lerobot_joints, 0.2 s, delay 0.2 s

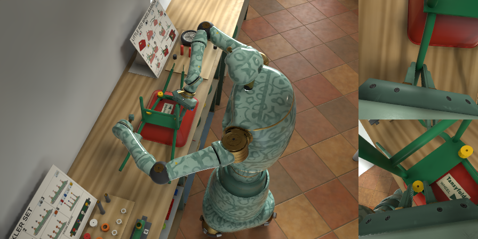R joints 108 30 -107 130 -130 57 28, 391 12 961, 22 50 -84, 92 -40 0, 26. L joints 86 38 -84 79 -109 90 -87, 563 179 896, -5 -34 -94, -99 14 0, 15. Torso joints 293. Base. Camera 68 1038 2391, 17 -57 -80, -96 -30 0
{"right_j1.pos": 108.0, "right_j2.pos": 29.8, "right_j3.pos": -106.7, "right_j4.pos": 129.7, "right_j5.pos": -130.3, "right_j6.pos": 57.4, "right_j7.pos": 28.0, "right_grip.pos": 24, "left_j1.pos": 86.3, "left_j2.pos": 38.3, "left_j3.pos": -83.7, "left_j4.pos": 78.7, "left_j5.pos": -109.1, "left_j6.pos": 90.5, "left_j7.pos": -87.2, "left_grip.pos": 14, "t1.pos": 292.6, "forward.pos": 0.0, "left.pos": 0.0, "turn_left.pos": 0.0}

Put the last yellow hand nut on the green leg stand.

{"right_j1.pos": 109.6, "right_j2.pos": 10.9, "right_j3.pos": -105.3, "right_j4.pos": 130.9, "right_j5.pos": -153.8, "right_j6.pos": 98.8, "right_j7.pos": 78.9, "right_grip.pos": 0, "left_j1.pos": 86.7, "left_j2.pos": 38.6, "left_j3.pos": -83.7, "left_j4.pos": 79.2, "left_j5.pos": -109.0, "left_j6.pos": 90.8, "left_j7.pos": -87.5, "left_grip.pos": 0, "t1.pos": 289.9, "forward.pos": 0.0, "left.pos": -0.2, "turn_left.pos": 0.0}
